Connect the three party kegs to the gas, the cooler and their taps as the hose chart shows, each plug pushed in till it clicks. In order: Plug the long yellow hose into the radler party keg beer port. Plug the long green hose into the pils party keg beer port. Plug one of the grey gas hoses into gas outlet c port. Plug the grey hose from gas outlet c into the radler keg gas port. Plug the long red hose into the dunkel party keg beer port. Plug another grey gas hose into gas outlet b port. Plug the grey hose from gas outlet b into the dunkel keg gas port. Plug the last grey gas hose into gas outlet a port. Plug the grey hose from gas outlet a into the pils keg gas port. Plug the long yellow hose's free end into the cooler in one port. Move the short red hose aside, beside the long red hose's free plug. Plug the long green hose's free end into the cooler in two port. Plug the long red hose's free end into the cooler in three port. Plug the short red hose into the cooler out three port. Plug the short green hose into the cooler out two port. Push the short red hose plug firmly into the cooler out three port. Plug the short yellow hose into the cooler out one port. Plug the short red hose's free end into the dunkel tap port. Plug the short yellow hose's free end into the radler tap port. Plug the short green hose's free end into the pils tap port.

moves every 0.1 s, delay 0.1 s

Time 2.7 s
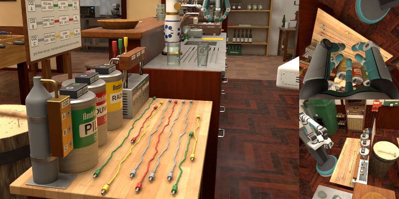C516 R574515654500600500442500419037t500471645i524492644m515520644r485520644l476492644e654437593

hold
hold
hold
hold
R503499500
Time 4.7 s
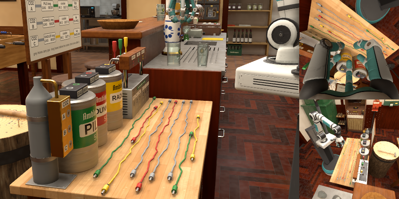C516 R535515647501600500442500419049t500467646i531490647m519526646r481526646l469490647e616437586

hold
hold
hold
hold
hold
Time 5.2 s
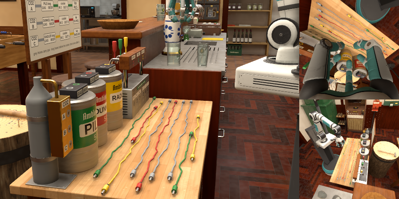C516 R535515647500600500442500419049t500467646i531490647m519526646r481526646l469490647e615437586

hold
hold
R501500500
R501504500e500505500
R502510500e500511500
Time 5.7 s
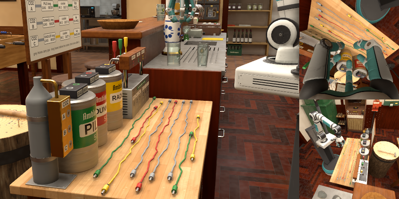C516 R535515647500600500442500419049t500467646i531490647m519526646r481526646l469490647e615437586

R502515500e500516500
R501519500e500519500
R501524500e499521500
R502525500e499521500
R502521500e500520500
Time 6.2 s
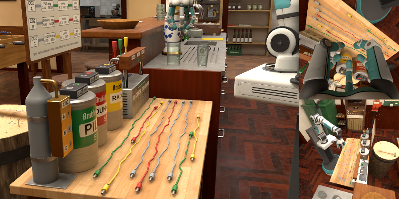C516 R535525647500600500442500419049t500467646i531490647m519526646r481526646l469490647e615446587

R502519500e500520500
R501519500e500520500
R501519501e500520500
R501518501e500520500
R502519500e500520500
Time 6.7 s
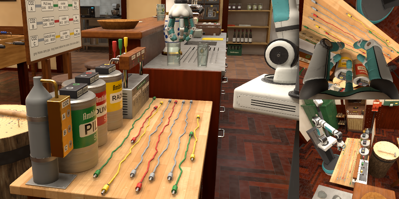C516 R535537647500600500442500419049t500467646i531490647m519526646r481526646l469490647e615457587

R502518500e500520500
R501519500e500520500
R501520500e500520500
R501520500e500520500
R502519500e500520500
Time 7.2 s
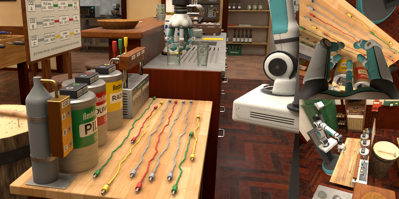C516 R535548647500600500442500419049t500467646i531490647m519526646r481526646l469490647e615468587

R502518500e500520500
R501518500e500520500
R501518500e500520500
R501519500e500520500
R501517500e500520500
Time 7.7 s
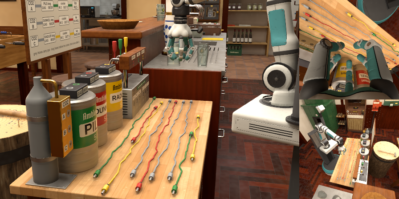C516 R535558647500600500442500419049t500467646i531490647m519526646r481526646l469490647e615479587

R501513500e501520499
R502508500e501514499
hold
hold
hold
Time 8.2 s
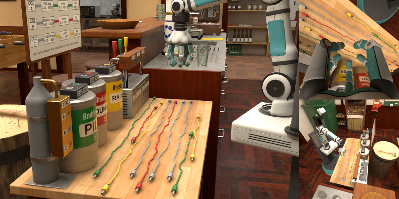C516 R535564647500600500442500419049t500467646i531490647m519526646r481526646l469490647e615487586

hold
hold
R495504488500506499500
R488508475499512499500
R483510467499516498500
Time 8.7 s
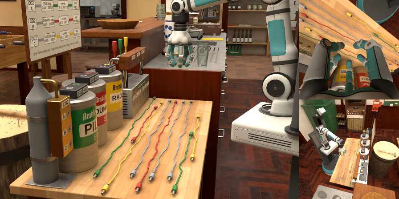C516 R534565645501600500439500421049t500467646i531490647m519526646r481526646l469490647e615486586

R482510463499518498500
R482511461499519498500
R482511460499519498500
R482511460500519498500
R483511461500519498500
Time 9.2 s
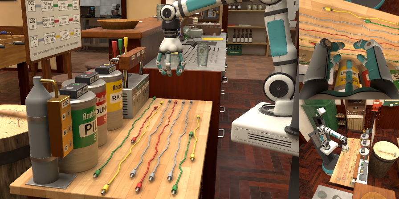C516 R524571625505600498417503445049t500467646i531490647m519526646r481526646l469490647e612487585

R483511461499519499500
R482511461499519499500
R483511460499519498500
R483511460500519498500
R484511460500519499500
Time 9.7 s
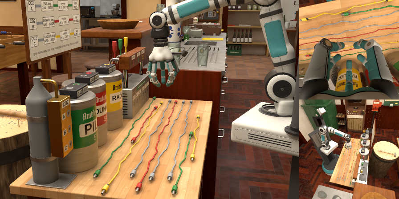C516 R514578603508600496403507478049t500467646i531490647m519526646r481526646l469490647e605488583

R484511460500519499500
R484511460500519498500
R484511460500519499500
R485510461500518499500
R485510461500518499500
